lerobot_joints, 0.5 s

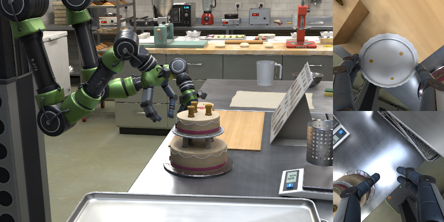R joints 6 8 133 23 -100 129, 520 -250 254, 26 -22 -94, -65 -76 0, 36, tips 0 -27 145, 12 26 147, -12 26 146. L joints 14 3 106 34 -87 120, 513 265 66, 3 3 -100, 64 -77 -1, 122, tips 0 70 146, 12 -70 147, -12 -69 147. Torso joints 690. Base. Camera 849 -1681 656, -21 94 -26, 98 21 -2
{"right_j1.pos": 6.0, "right_j2.pos": 7.6, "right_j3.pos": 132.7, "right_j4.pos": 23.1, "right_j5.pos": -100.5, "right_j6.pos": 129.4, "right_grip.pos": 29, "right_thumb_x.pos": 0.0, "right_thumb_y.pos": -27.1, "right_thumb_z.pos": 145.5, "right_index_x.pos": 11.5, "right_index_y.pos": 26.0, "right_index_z.pos": 146.9, "right_middle_x.pos": -11.5, "right_middle_y.pos": 26.2, "right_middle_z.pos": 146.4, "left_j1.pos": 13.6, "left_j2.pos": 2.5, "left_j3.pos": 105.7, "left_j4.pos": 34.1, "left_j5.pos": -87.0, "left_j6.pos": 119.9, "left_grip.pos": 97, "left_thumb_x.pos": 0.0, "left_thumb_y.pos": 69.8, "left_thumb_z.pos": 146.0, "left_index_x.pos": 11.5, "left_index_y.pos": -69.5, "left_index_z.pos": 146.8, "left_middle_x.pos": -11.5, "left_middle_y.pos": -68.9, "left_middle_z.pos": 147.1, "t1.pos": 690.3, "forward.pos": 0.0, "left.pos": 0.0, "turn_left.pos": 0.0}

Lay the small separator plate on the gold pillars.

{"right_j1.pos": 6.0, "right_j2.pos": 7.6, "right_j3.pos": 132.7, "right_j4.pos": 23.1, "right_j5.pos": -100.5, "right_j6.pos": 129.4, "right_grip.pos": 29, "right_thumb_x.pos": 0.0, "right_thumb_y.pos": -27.3, "right_thumb_z.pos": 145.5, "right_index_x.pos": 11.5, "right_index_y.pos": 26.3, "right_index_z.pos": 147.0, "right_middle_x.pos": -11.5, "right_middle_y.pos": 26.2, "right_middle_z.pos": 146.8, "left_j1.pos": 7.1, "left_j2.pos": 10.4, "left_j3.pos": 118.2, "left_j4.pos": 32.1, "left_j5.pos": -101.2, "left_j6.pos": 135.9, "left_grip.pos": 85, "left_thumb_x.pos": 0.0, "left_thumb_y.pos": 56.2, "left_thumb_z.pos": 149.6, "left_index_x.pos": 11.5, "left_index_y.pos": -57.8, "left_index_z.pos": 149.8, "left_middle_x.pos": -11.5, "left_middle_y.pos": -57.3, "left_middle_z.pos": 150.0, "t1.pos": 690.4, "forward.pos": 0.0, "left.pos": 0.1, "turn_left.pos": 0.0}
